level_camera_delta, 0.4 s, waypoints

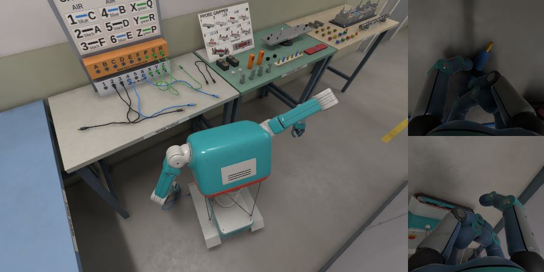R 682 1090 882, 10 96 -27, 13 -28 -95, 0, tips 0 18 95, 15 0 123, 0 -16 67, -15 0 123. L -209 1582 690, 7 95 31, 19 -31 93, 0, tips 0 -18 95, 15 0 123, 0 16 67, -15 0 123. Base. Camera 1597, 1 78 62, 100 -1 0

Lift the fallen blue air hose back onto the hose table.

R500500500t500506489i500500500m500500509r500500500 L500502501t500494490i500500501m500501509r500500500 B500500500
